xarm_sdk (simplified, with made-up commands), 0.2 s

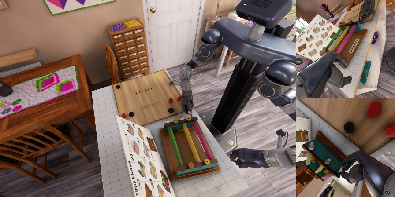R 389 6 947, 32 95 0, 17 -6 -98, 10, tips 14 34 124, 24 61 125, 6 57 124, -10 43 56, -22 42 51. L 384 362 962, 0 0 -100, -64 77 0, 32, tips 15 -23 124, 24 -70 125, 6 -70 125, -10 -40 66, -21 -39 59. Base. Camera 805 379 1715, -25 -60 -76, -87 49 -10
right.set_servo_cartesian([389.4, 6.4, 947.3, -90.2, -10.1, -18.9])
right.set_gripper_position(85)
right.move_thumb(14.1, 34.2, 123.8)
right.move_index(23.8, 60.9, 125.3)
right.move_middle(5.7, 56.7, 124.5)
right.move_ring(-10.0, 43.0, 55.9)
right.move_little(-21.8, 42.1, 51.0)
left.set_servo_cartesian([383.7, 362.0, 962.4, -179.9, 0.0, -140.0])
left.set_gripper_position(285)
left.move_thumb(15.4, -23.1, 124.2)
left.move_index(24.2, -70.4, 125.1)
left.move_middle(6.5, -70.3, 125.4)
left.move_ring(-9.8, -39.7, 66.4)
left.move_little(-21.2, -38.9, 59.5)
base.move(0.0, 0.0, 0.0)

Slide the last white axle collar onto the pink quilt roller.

right.set_servo_cartesian([389.3, 7.0, 947.5, -90.3, -10.1, -19.1])
right.set_gripper_position(0)
right.move_thumb(16.9, 47.1, 119.6)
right.move_index(21.8, 50.2, 121.5)
right.move_middle(5.7, 53.1, 122.7)
right.move_ring(-10.1, 42.6, 55.9)
right.move_little(-21.4, 42.1, 51.0)
left.set_servo_cartesian([383.9, 362.0, 962.2, -179.9, 0.0, -140.0])
left.set_gripper_position(282)
left.move_thumb(15.9, -22.8, 124.2)
left.move_index(24.1, -69.6, 125.8)
left.move_ring(-9.8, -39.8, 66.5)
left.move_little(-20.9, -39.1, 58.6)
base.move(-0.1, -0.1, 0.0)
